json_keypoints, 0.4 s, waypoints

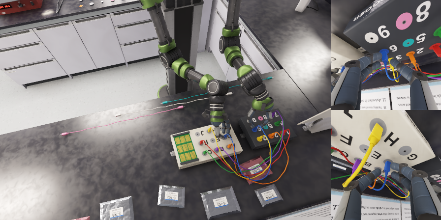R 689 -18 86, 48 26 -84, -66 74 -15, 20, tips 0 -19 145, 12 18 147, -12 18 146. L 688 156 87, 52 -17 -84, 51 85 14, 19, tips 0 18 145, 12 -17 146, -12 -18 147. Base. Camera 973 -334 920, -51 7 -86, 24 97 -6
{"right": {"points": [631.9, -49.3, 187.0, 702.4, -33.0, 89.2, 676.1, -3.6, 83.2], "thumb": [0.0, -18.9, 145.1], "index": [11.5, 18.0, 146.5], "middle": [-11.5, 18.0, 146.4]}, "left": {"points": [626.3, 176.6, 187.6, 698.1, 172.3, 89.7, 678.3, 139.4, 84.2], "thumb": [0.0, 18.2, 145.1], "index": [11.5, -17.0, 146.5], "middle": [-11.5, -18.5, 146.6]}, "base": [0.0, 0.0, 0.000]}

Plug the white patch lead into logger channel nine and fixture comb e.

{"right": {"points": [570.8, -62.0, 273.9, 637.1, -49.6, 172.6, 609.4, -21.4, 165.9], "thumb": [0.0, -19.0, 145.1], "index": [11.5, 17.5, 146.9], "middle": [-11.5, 17.7, 146.5]}, "left": {"points": [567.8, 171.1, 273.6, 635.2, 171.1, 172.4, 613.6, 139.0, 165.6], "thumb": [0.0, 18.4, 145.2], "index": [11.5, -17.0, 146.6], "middle": [-11.5, -18.0, 146.6]}}
